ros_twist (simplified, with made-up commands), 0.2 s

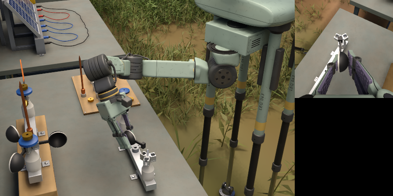R 760 71 149, -7 46 -88, 99 11 -2, 22. Base. Camera 1331 821 859, -56 -65 -51, -75 66 -1

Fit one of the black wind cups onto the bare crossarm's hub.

twist: {linear: {x: -0.003, y: 0.003, z: -0.061}, angular: {x: 0.07, y: 0.01, z: 0.00}}
gripper: {position: 0.019}
cmd_vel: {linear: {x: 0.000, y: 0.000}, angular: {z: 0.00}}
